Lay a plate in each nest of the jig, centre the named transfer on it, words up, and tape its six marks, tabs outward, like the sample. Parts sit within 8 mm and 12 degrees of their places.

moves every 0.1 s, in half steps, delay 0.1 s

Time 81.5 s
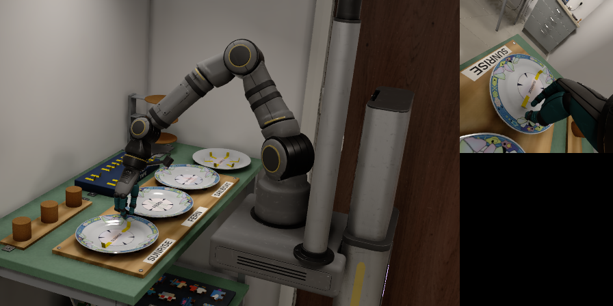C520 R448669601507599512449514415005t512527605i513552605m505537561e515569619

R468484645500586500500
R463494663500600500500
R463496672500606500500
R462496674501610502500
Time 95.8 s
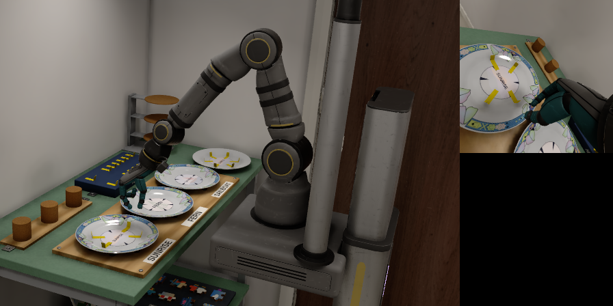C520 R450666606514599499401514507005t513527605i513552605m505537562e523558596

R442498661502526501500
R442500661501526502500
R442500661502526501500
R443500659500524500500
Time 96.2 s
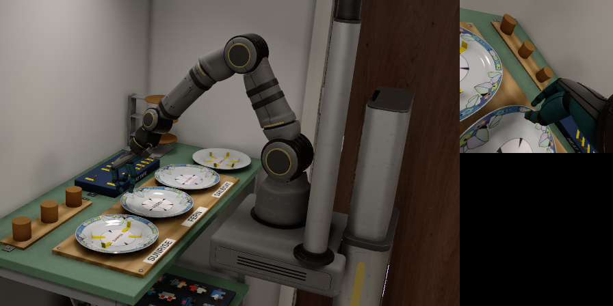C520 R441666630514599497403514520005t513527605i513552605m505537562e515563604

R444500650502524499500
R451504636500520500500
R463518601502516501500
R476534566
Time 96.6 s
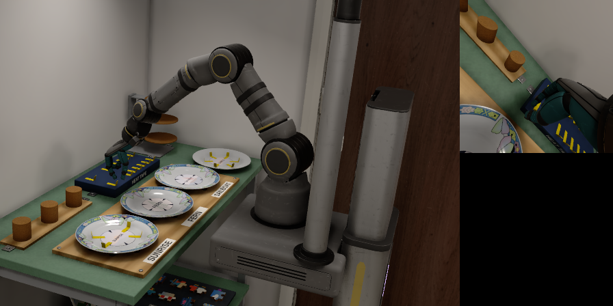C520 R432666654514599495406515532005t513527605i513552605m505537562e505573614

R489542534502506501500
R496540516
R497528505
hold
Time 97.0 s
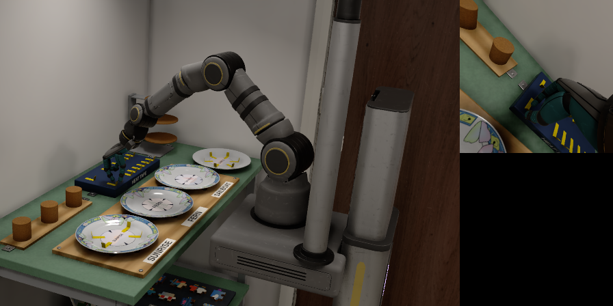C520 R430672658513599495407514535005t513527605i513552605m505537562e502577616

hold
hold
hold
Rt500506499i500496500
hold
